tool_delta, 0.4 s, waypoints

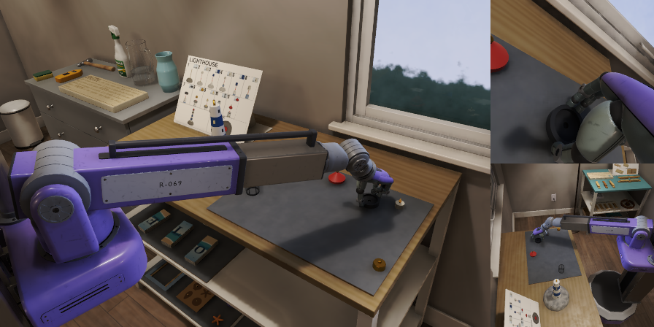R 305 730 899, 0 100 0, 82 0 58, 52, tips 15 13 122, 24 79 123, 6 80 123, -8 28 69, -17 30 59. Camera 1565, -5 54 84, 100 9 0

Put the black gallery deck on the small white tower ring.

R573466460500499499486t501515497i499490499m500492499r500500496l500500499
